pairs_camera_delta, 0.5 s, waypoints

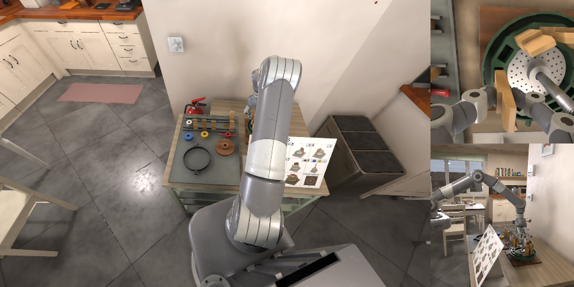R 248 -168 1053, 7 58 81, 100 2 -10, 10, tips 0 -17 175, 30 97 176, 0 16 178, -30 95 176. Base. Camera 907, 0 -58 -81

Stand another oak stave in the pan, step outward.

position x=+0 y=+4 z=+3 rotation rx=+0.2 ry=+0.4 rz=-0.5 grip=-10 thumb thumb_x=+0 thumb_y=+18 thumb_z=-7 index index_x=+0 index_y=+0 index_z=+0 middle middle_x=+0 middle_y=-29 middle_z=-14 ring ring_x=+0 ring_y=+0 ring_z=+0 | base forward=+0 left=+0 turn_left=+0.0
